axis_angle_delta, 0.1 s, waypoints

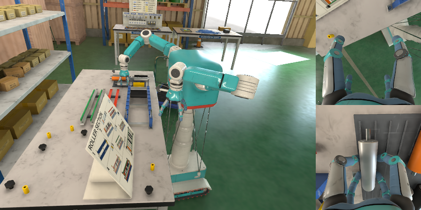R 442 -381 877, 1 0 -100, -82 -57 -1, 50, tips 0 -32 123, 32 0 123, 0 32 123, -31 0 123. L 275 420 1067, 0 0 -100, 21 -98 0, 126, tips 0 73 123, 73 0 123, 0 -73 123, -73 0 123. Base. Camera 586 1228 1586, -24 -84 -49, -97 24 6

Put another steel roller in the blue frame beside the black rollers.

right position: 0.0 0.0 0.1; rotation: -0.36 -0.58 -0.74 0.1; gripper: 3.4; thumb: 0.0 1.2 -0.4; index: -1.6 0.0 -0.5; middle: 0.0 -1.7 -0.6; ring: 1.5 0.0 -0.6
left position: 0.0 -0.1 0.0; rotation: 0.24 -0.16 -0.96 0.3
base: 0.1 0.0 0.0
